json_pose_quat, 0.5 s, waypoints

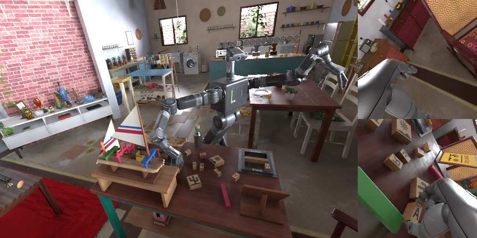R 216 -723 1007, 21 -22 -95, 71 71 -1, 22, tips 15 21 124, 15 72 125, 6 43 69, -9 40 61, -21 40 55. L 566 207 1343, 0 0 -100, -100 0 0, 96, tips 15 12 123, 21 -106 124, 4 -106 125, -13 -107 122, -28 -104 102. Base. Camera 891 -1081 1710, -76 47 -45, 56 82 -10
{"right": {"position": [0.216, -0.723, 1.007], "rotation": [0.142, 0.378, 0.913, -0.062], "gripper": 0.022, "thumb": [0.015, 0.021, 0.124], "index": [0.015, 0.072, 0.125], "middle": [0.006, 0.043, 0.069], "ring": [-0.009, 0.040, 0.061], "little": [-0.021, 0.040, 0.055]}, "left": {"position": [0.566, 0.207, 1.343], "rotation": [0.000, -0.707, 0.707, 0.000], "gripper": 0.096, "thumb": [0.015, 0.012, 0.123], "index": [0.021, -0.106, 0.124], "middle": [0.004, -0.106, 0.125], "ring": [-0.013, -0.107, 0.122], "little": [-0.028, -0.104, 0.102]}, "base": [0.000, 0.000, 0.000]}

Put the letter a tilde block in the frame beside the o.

{"right": {"position": [0.290, -0.628, 1.029], "rotation": [0.126, 0.488, 0.860, -0.075], "gripper": 0.007, "thumb": [0.015, 0.031, 0.123], "index": [0.016, 0.063, 0.123], "middle": [0.006, 0.043, 0.064], "ring": [-0.010, 0.041, 0.057], "little": [-0.021, 0.040, 0.052]}, "left": {"position": [0.567, 0.206, 1.343], "rotation": [-0.001, -0.707, 0.707, 0.001]}}
